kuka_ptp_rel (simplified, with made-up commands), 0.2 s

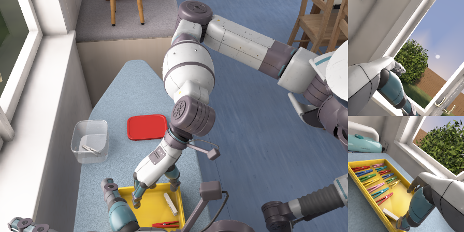R joints 138 40 -94 126 64 -70 71, 651 16 942, 2 5 -100, 93 37 3, 61, tips 21 3 154, 21 113 155, 9 54 93. L joints 87 31 -6 123 36 -77 88, 787 200 1244, 60 -76 -26, -80 -56 -22, 119, tips 21 14 152, 30 -130 154, 6 -130 154. Torso joints 282. Camera 656 443 1671, -9 -70 -71, -99 12 1

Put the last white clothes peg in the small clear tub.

R: PTP_REL {A1 -0.84, A2 0.17, A3 -0.37, A4 -0.08, A5 -1.05, A6 0.41, A7 -0.02}
R: GRIP(60.2)
